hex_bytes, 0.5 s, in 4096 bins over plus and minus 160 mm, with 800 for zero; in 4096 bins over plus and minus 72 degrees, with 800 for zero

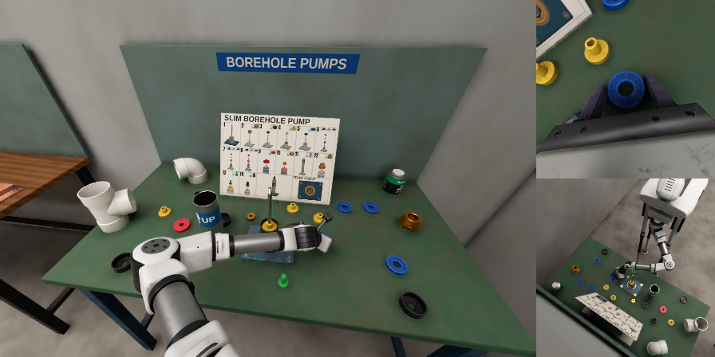R 195 630 491, 43 70 56, 79 1 -61, 69. Base. Head 5 36. Camera 648, 0 59 81, 100 0 0

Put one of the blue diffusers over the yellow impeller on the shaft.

8557F57A180080080081F800800800800800
